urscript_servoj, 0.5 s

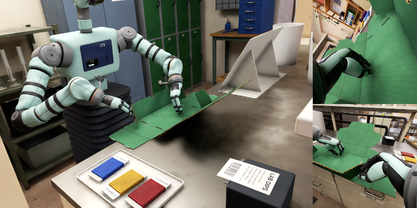R joints 23 45 -13 123 71 -73 77, 476 -158 63, 7 64 -76, 100 -2 8, 7, tips 13 29 104, 18 48 105, 4 49 105. L joints 56 31 -43 90 64 -66 12, 583 30 17, 31 -1 -95, -53 83 -18, 7, tips 12 -30 104, 18 -50 106, 3 -49 105. Torso joints 265. Base. Camera 1175 -693 456, -65 65 -39, 73 68 -9
servoj([0.4028, 0.7809, -0.2235, 2.1497, 1.2356, -1.2797, 1.3389]) # right
rq_move(233) # right
set_thumb([0.013, 0.029, 0.104]) # right
set_index([0.018, 0.048, 0.105]) # right
set_middle([0.004, 0.049, 0.105]) # right
servoj([0.9779, 0.5432, -0.7458, 1.5748, 1.1175, -1.1457, 0.2181]) # left
rq_move(234) # left
set_thumb([0.012, -0.030, 0.104]) # left
set_index([0.018, -0.050, 0.106]) # left
set_middle([0.003, -0.049, 0.105]) # left
set_torso([0.265])
set_base([0.000, 0.000, 0.0000])

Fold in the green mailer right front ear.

servoj([0.7112, 0.7638, -0.4365, 2.0231, 1.3685, -1.5954, 1.6201]) # right
rq_move(230) # right
set_index([0.018, 0.050, 0.105]) # right
set_middle([0.004, 0.050, 0.106]) # right
servoj([0.9671, 0.5408, -0.7481, 1.5664, 1.1100, -1.1306, 0.2081]) # left
rq_move(208) # left
set_thumb([0.018, -0.021, 0.105]) # left
set_index([0.018, -0.049, 0.106]) # left
set_base([0.000, 0.000, -0.0001])
